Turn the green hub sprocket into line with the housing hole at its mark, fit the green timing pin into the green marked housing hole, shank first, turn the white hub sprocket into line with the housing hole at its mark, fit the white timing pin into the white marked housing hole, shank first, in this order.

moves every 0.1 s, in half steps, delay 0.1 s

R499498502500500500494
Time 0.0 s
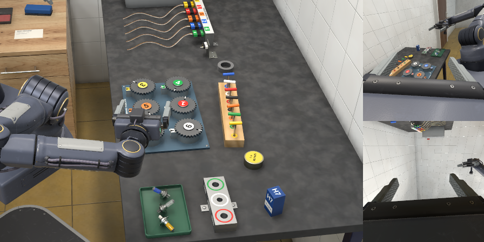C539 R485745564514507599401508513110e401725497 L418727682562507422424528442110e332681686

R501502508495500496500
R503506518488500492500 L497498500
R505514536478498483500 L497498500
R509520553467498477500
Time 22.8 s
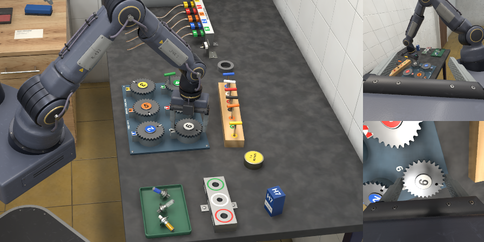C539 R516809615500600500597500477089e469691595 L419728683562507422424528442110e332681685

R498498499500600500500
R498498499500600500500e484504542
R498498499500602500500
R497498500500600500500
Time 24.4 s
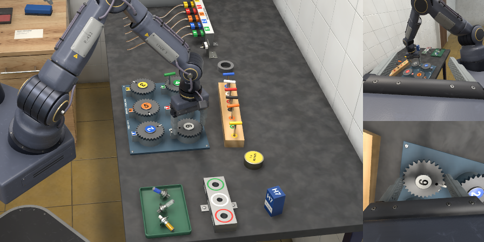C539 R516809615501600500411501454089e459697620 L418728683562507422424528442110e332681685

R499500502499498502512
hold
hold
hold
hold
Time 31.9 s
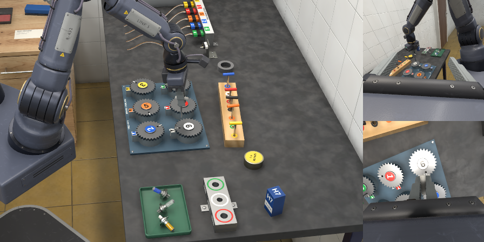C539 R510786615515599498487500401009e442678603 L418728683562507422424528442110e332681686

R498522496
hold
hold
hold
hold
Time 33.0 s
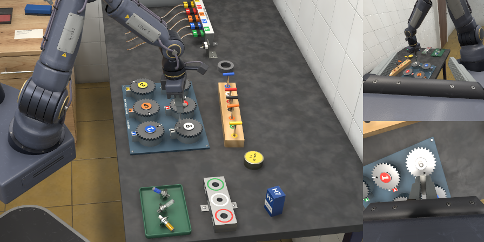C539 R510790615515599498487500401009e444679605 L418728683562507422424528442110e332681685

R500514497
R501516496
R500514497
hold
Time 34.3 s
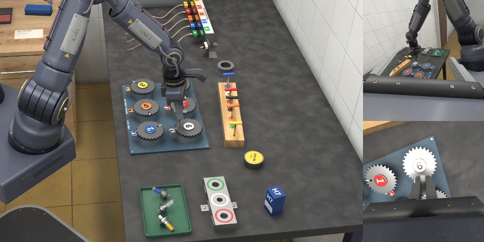C539 R510797614516599498487500401009e448681607 L418728683562507422424528442110e332681685

R498524499
R498522499
R498518499
R498516499
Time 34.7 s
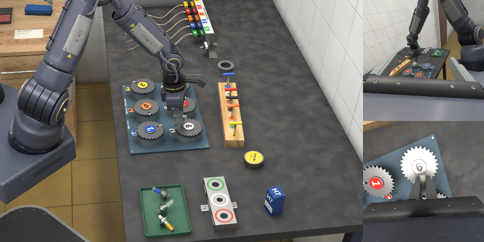C539 R510802614516599498487500401009e450684608 L418728683562507422424528442110e332681685

R498510499
R497506497
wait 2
R500506497500500500517
hold
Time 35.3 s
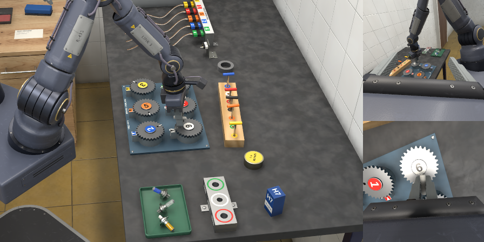C539 R510803614516599498487500401009e451684609 L418728683562507422424528442110e332681686

hold
hold
hold
R497498497500500500500
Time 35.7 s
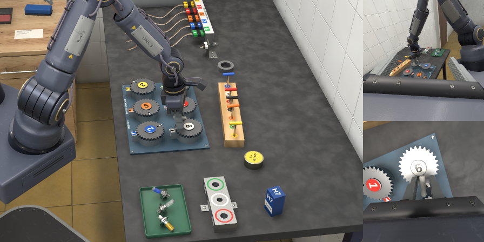C539 R510804614516599498486500401026e452685609 L419728683562507422424528442110e332681686

R498498499
hold
hold
hold
R498482499
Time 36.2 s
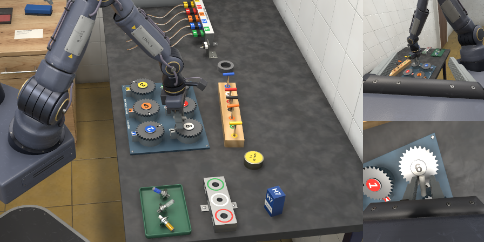C539 R510804614516599498486500401026e452685609 L418728683562507422424528442110e332681685

R498462499
R497434500
R496414499500500497534
R488404492498500487500
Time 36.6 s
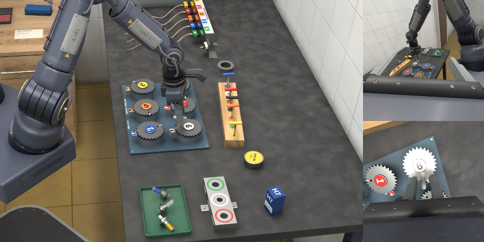C539 R510794614516599498487500401026e447681607 L418728683562507422424528442110e332681685

R478404486495500475500
R469420481495500464500
R466436481494500458500
R470454482495500464500
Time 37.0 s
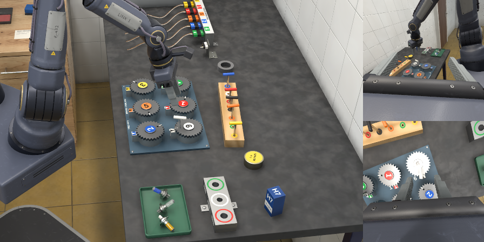C539 R505776611535594495487500401052e429673599 L418728683562507422424528442110e332681686

R479468487497500473500
R491482492
R497494495498500496500
hold
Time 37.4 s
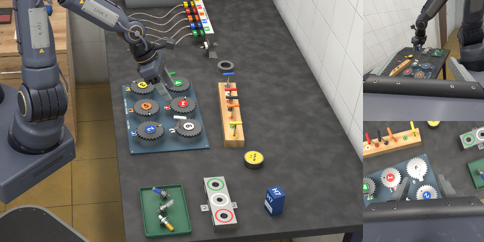C539 R501770609549587494487500401060e412672600 L418728683562507422424528442110e332681686

hold
hold
hold
hold
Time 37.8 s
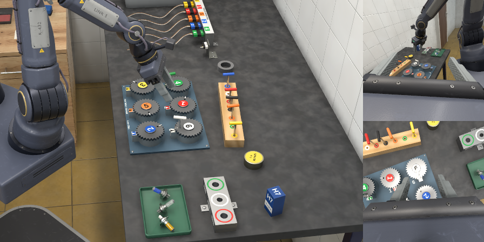C539 R502770609549587493487500401060e412672600 L418728683562507422424528442110e332681686

hold
hold
hold
hold
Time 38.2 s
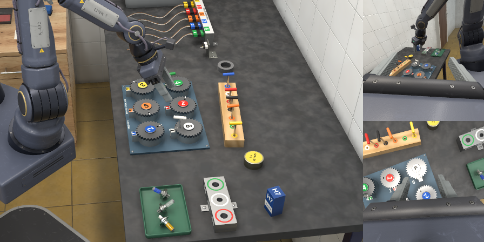C539 R502770609549587493487500401060e412672600 L418728683562507422424528442110e332681686

done
